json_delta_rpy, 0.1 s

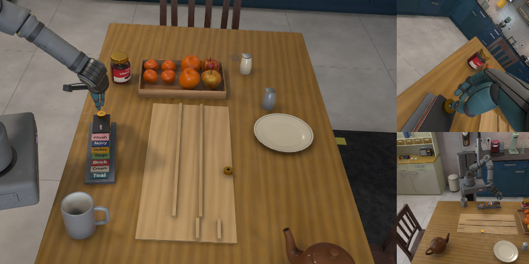R 362 278 101, -1 0 -100, 28 96 -1, 8, tips 13 29 104, 20 50 105, 6 50 105. Base. Camera 292 -963 1027, 23 73 -64, 96 -26 5

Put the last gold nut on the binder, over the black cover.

{"arm": {"position": {"x": 5.1, "y": -4.5, "z": 1.5}, "rotation": {"roll": 0.1, "pitch": 0.5, "yaw": -1.5}, "grip": 0.43, "thumb": {"thumb_x": -0.1, "thumb_y": -3.9, "thumb_z": 0.0}, "index": {"index_x": 0.0, "index_y": 4.9, "index_z": 0.0}, "middle": {"middle_x": 0.0, "middle_y": 5.0, "middle_z": 0.0}}}
